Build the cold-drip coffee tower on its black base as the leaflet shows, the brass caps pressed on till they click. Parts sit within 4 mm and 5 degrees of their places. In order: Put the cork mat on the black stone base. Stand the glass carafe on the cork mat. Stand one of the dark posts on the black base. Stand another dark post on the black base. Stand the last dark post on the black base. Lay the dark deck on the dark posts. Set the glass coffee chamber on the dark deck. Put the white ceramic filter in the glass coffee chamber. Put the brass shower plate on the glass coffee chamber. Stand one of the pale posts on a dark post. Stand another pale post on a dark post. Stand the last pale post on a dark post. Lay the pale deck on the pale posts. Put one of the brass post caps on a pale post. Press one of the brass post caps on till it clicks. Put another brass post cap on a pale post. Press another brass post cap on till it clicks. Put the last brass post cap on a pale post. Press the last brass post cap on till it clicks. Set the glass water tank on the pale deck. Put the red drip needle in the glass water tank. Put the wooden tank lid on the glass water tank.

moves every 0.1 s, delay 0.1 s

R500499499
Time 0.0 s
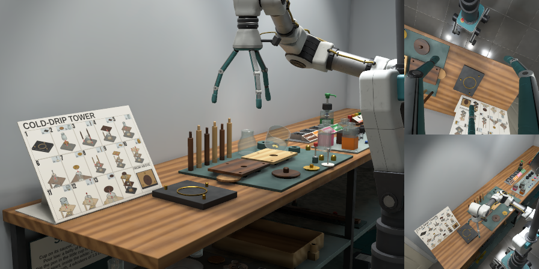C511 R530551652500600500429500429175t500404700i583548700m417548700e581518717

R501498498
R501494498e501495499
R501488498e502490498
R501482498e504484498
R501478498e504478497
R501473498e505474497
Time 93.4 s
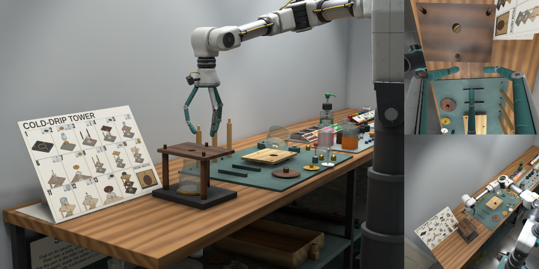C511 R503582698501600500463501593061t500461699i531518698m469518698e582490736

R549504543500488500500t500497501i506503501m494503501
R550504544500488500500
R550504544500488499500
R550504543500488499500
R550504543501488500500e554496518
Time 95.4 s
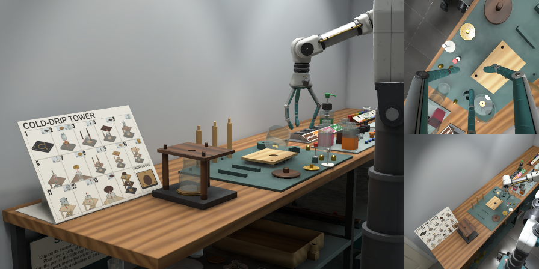C511 R592592780500600499410500543070t500458700i536520699m464520699e672483752

R550504543501488500500
R549503543500488500500
R548503541500489500500
R541503536501490500500
R531502528501492500500
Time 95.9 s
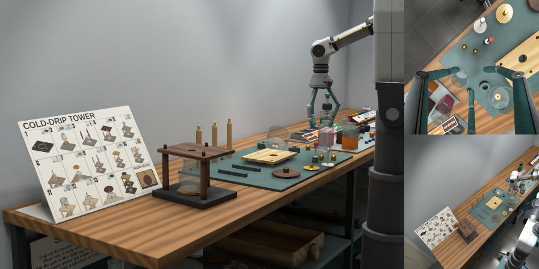C511 R614594800500600499403500526070t500458700i536520699m464520699e681481749

R519500516
hold
hold
hold
hold
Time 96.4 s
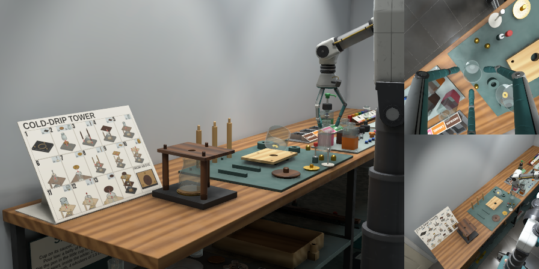C511 R621595806500600500402500521070t500458700i536520699m464520699e682481748

hold
hold
hold
R500498497
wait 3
R500509498
R499518498500499499500
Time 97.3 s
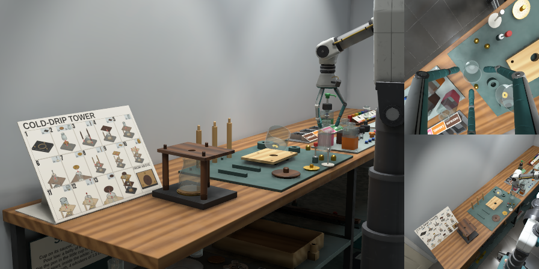C511 R620595805500600500402500521070t500458700i536520699m464520699e682481748

R499524498
R499523499
R501515498
R501506498
hold
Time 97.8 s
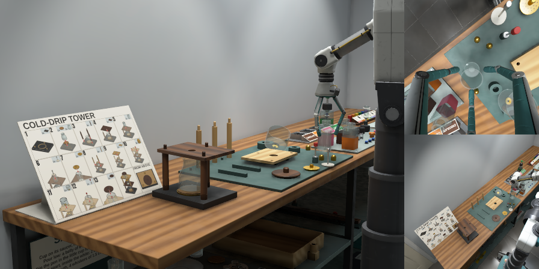C511 R620604805501600500402501520070t500458700i536520699m464520699e678483750

hold
Rt500503500i498499500m502499500
Rt500505500i496498500m504498500
Rt500505500i496498500m504498500
Rt500506500i496498500m504498500
Rt500506500i496498500m504498500
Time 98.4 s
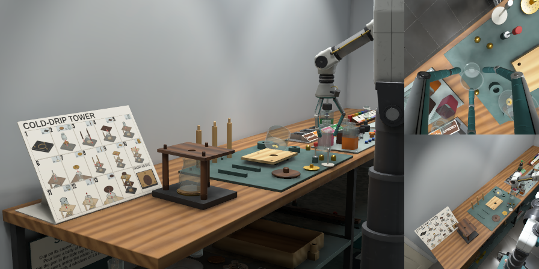C511 R620604805501600500402501520062t500463700i533519699m467519699e677483750

Rt500506500i496498500m504498500
Rt500506500i496498500m504498500
Rt500501500i496498500m500499500
Rt500507498i492495498m509494498
Rt500514496i483489495m519489495
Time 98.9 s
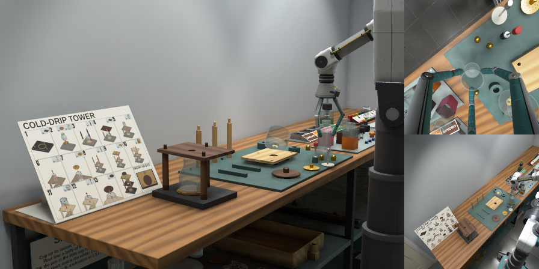C511 R620604805501600500402501520053t500469700i529517700m470518700e677483750

R500497498t500521494i476485492m527485492
R500488498
R500477498m525484492
R501471498i476486492
R501473498
